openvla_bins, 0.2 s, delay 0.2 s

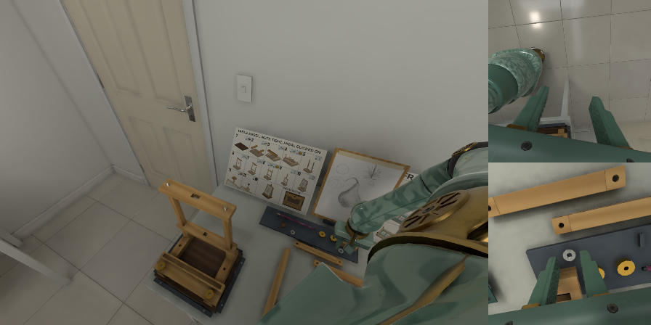R 366 315 725, 1 74 67, -91 -28 32, 28. L -515 326 230, 1 75 66, -71 -46 53, 54. Base. Head -35 42. Camera 765, 0 -74 -67

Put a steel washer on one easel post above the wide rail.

128 131 130 128 128 128 65 128 128 128 128 128 128 126 128 128 128 128 128
